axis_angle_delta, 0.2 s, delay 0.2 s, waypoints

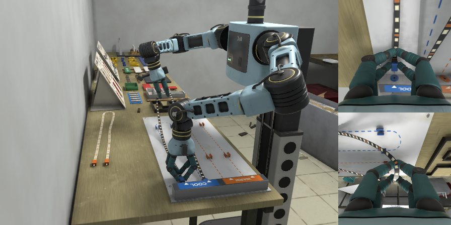R 374 -206 150, -31 0 -95, 0 -100 0, 0, tips 19 -1 131, 19 7 133, -19 4 132, -19 -5 132. L 409 288 22, 1 0 -100, -100 -1 -1, 0, tips 19 7 128, 19 -3 128, -19 -12 130, -19 13 131. Base. Camera 620 1126 542, -19 -92 -33, -98 20 1

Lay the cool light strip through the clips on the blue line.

right position: -0.1 0.0 0.1; rotation: 0.12 0.99 0.13 0.5; gripper: 0.0; thumb: 0.0 3.0 -2.4; index: 0.0 -4.6 -4.1; middle: 0.0 -4.2 -3.9; ring: 0.0 4.3 -4.0
left position: -0.1 2.1 0.0; thumb: 0.0 -2.3 -1.4; index: 0.0 3.3 -2.7; middle: 0.0 4.1 -3.1; ring: 0.0 -4.2 -3.2
base: 0.0 0.0 0.0
